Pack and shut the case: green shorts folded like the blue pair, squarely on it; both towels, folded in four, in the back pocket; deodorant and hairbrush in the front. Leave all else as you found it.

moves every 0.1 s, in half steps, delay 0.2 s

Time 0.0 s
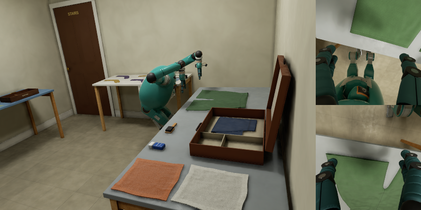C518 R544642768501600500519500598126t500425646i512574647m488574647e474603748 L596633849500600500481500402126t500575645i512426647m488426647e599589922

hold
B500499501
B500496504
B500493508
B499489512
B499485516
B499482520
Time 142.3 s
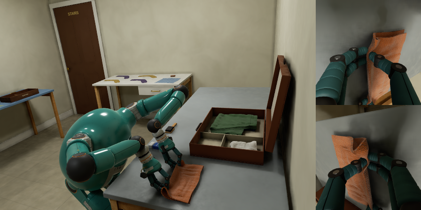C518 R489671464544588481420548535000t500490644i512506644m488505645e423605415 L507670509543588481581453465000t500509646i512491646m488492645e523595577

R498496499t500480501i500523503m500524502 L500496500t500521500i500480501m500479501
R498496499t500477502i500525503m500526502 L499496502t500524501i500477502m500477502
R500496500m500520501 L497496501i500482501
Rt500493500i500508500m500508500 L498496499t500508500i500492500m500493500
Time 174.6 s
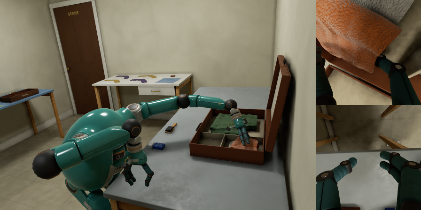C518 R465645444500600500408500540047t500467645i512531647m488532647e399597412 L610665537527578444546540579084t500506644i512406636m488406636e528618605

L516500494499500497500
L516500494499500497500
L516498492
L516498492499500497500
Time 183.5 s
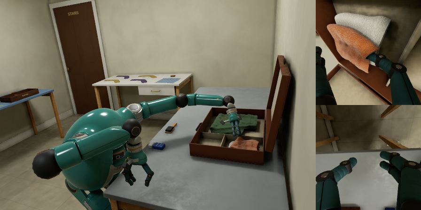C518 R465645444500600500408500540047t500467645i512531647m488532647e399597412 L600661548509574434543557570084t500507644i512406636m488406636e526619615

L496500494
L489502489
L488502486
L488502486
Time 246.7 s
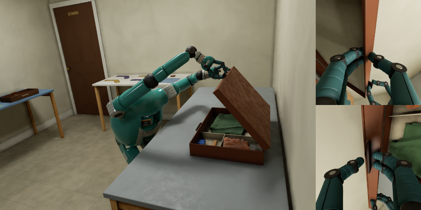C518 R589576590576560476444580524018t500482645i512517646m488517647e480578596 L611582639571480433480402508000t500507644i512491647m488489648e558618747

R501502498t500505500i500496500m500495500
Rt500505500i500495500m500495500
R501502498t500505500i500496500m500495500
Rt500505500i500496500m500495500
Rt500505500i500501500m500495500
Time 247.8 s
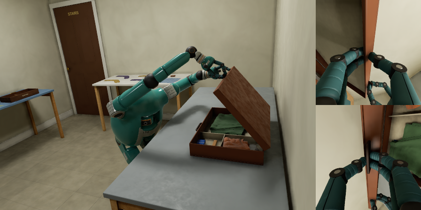C518 R590577590576560476444580524002t500491645i512510646m488509647e481578596 L611582639571480433480402508001t500507644i512491647m488488648e558618747

Rm500483492 Lt500504499i500496499m500497499
Ri500484493 Lt500509501i500493500m500494499
Lt500509501i500494500m500496499
Lt500506501
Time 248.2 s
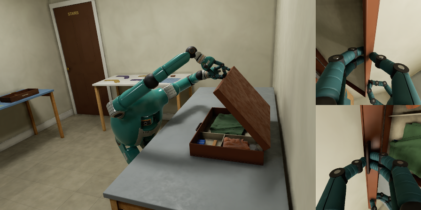C518 R590577590576561476444579524001t500491645i512510646m488509646e481578596 L610582638571480432481402508008t500511644i512487647m488485648e558618747

hold
hold
Lm500501500
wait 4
L501502498
hold
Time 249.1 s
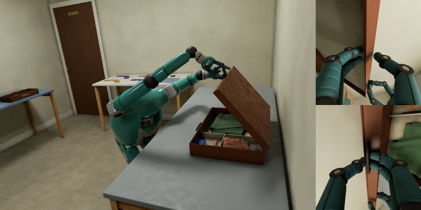C518 R590577590576561476444579524001t500491645i512510646m488509646e481578596 L611582638571481432481402508021t500519645i512481647m488482647e558618747

hold
hold
L491510511
L483520525
L483524536
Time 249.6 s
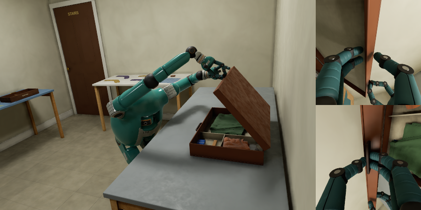C518 R590577590576561476444579524001t500491645i512510646m488509646e481578596 L611582637571481432481402508021t500519645i512481647m488482647e558618747

L487520540499500502500
L494514539502492510500
L502508531507482518500e469448517
L505504524510480522500e465408511
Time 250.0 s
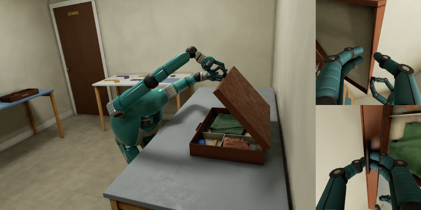C518 R590577590576561476444579524001t500491645i512510646m488509646e481578596 L608587645571481432481402508021t500519645i512481647m488482647e550623753

L503502519509480519500e470414505
L502502520508480516500e486450496
L503502523507480518500e506480490
L504502526509478521500e521492487
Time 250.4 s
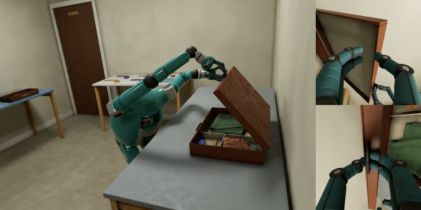C518 R590577590576561476444579524001t500491645i512510646m488509646e481578596 L608588651581495442494400501021t500519645i512481647m488482647e543608755

L504502526510476524500
L507502531511480524500
L516500544513488527500e506500496
L523498553513496531500e511520500
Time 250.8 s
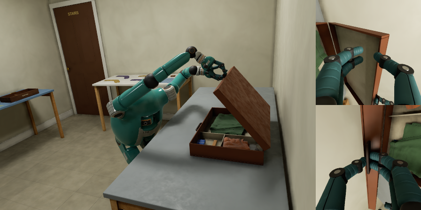C518 R590577590576561476444579524001t500491645i512510646m488509646e481578596 L609589657589512456511401495021t500519645i512481647m488482647e546605752

L526496557514500534500e522524494
L526498557517500533500e522512490
L526500557517498533500e515496489
L525498558515498532500e514486487
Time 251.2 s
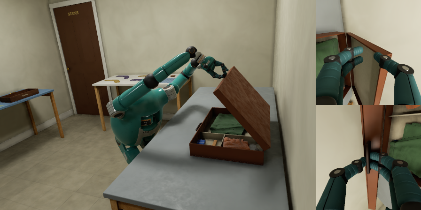C518 R590577590576561476444579524001t500491645i512510646m488509646e481578596 L613590668585536463533407486021t500519645i512481647m488482647e549607751

L526498557515498532500e518484484
L522500546513500527500
L511500524506500516500
hold
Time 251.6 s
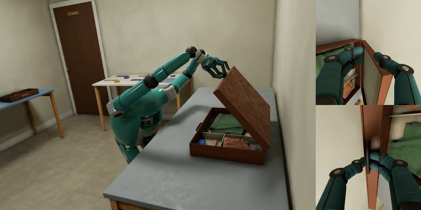C518 R590577590576561476444579524001t500491645i512510646m488509646e481578596 L619590680573560468555420476021t500519645i512481647m488482647e552605749

hold
R491504501499500497500
R483512504
R475520507498500495500
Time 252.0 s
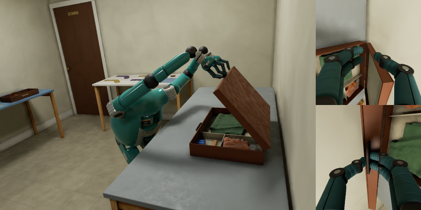C518 R590577590576561476444579524001t500491645i512510646m488509646e481578596 L620591683568566470561425474021t500519645i512481647m488482647e554604747

R470526509498500495500
R466530509499500493500
R463534510497500492500
R460538512497500492500
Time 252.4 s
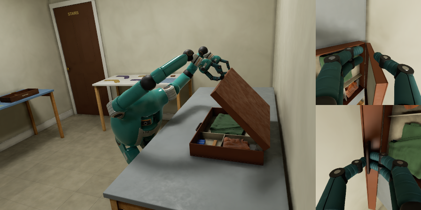C518 R586580592578558475447582523001t500491645i512509646m488509646e476577584 L620591684569566470561425474021t500519645i512481647m488482647e554604747

R460542512497500492500
R460544512497500492500
R461546510497500492500
R461546510497500492500
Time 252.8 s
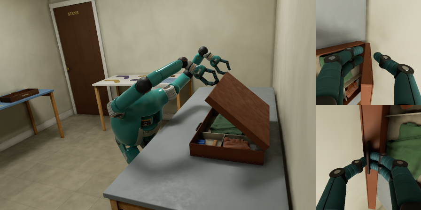C518 R578588596581552474452585521001t500491645i512509646m488509646e470578573 L620591684569566470561425474021t500519645i512481647m488482647e554604747

R464546509497500492500
R465548507498500490500
R465548507498502490500e488510477
R467550506497502492500e492510484
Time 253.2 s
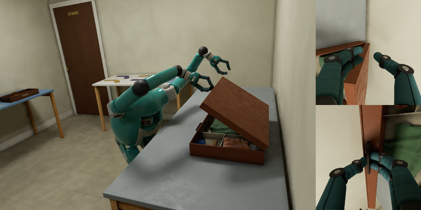C518 R571597599585546473458589518000t500492644i512510646m488509646e466580566 L620591684569566470561425474021t500519645i512481647m488482647e554604747

R467550506497502492500e494512484
R470552505495502491500
R471550503495502491500 L498498499
R471552503497500492500
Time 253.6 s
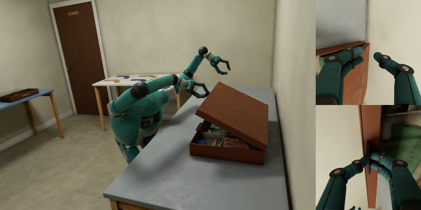C518 R565608602588539472464592516000t500492644i512510646m488509646e464583562 L620591684569566470561425474021t500519645i512481647m488482647e554604747

R473552502498500490500
R475550503498502490500
R478548501497502492500t500519490i500483492m500481491e509520495
R480544500496500494500
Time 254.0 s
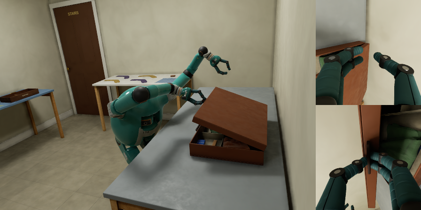C518 R560618604590532471471595513000t500492644i512510646m488509647e466589560 L620590684569566470561425474021t500519645i512481647m488482647e554604747

R483540499498500495500
R486534498500502496500
R488524497500502496500
R491514496
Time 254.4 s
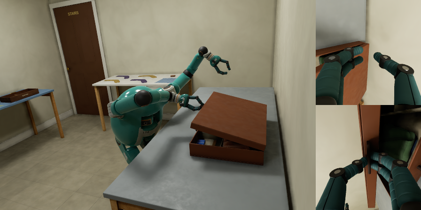C518 R557628605592526470476596510000t500492644i512510646m488509647e468594559 L620591684569566470561425474021t500519645i512481647m488482647e554604747

hold
hold
hold
R494510498499502497500
